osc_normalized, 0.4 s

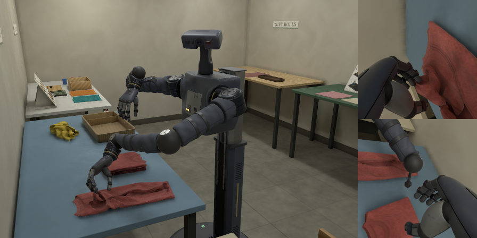R 368 -175 283, -1 0 -100, 83 56 -1, 50, tips 15 14 124, 21 79 126, 4 79 125, -13 80 122, -28 82 109. L 610 76 70, 8 75 -66, -98 17 7, 35, tips 15 -23 124, 21 -72 125, 4 -73 125, -12 -71 121, -28 -73 109. Base. Camera 905 1227 724, -48 -83 -30, -87 50 -1

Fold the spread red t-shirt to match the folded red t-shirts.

[0.000, -0.002, 0.001, 0.000, 0.000, 0.000, -0.04, 0.000, 0.000, 0.000, 0.000, 0.000, 0.000, 0.000, 0.000, 0.000, 0.000, 0.000, 0.000, 0.000, 0.000, 0.000, -0.021, -0.111, 0.098, -0.091, 0.037, -0.026, 0.07, 0.000, 0.031, 0.000, 0.005, -0.027, 0.004, 0.000, -0.024, 0.000, 0.000, -0.032, 0.000, 0.001, -0.031, -0.001, 0.000, 0.000, 0.000]
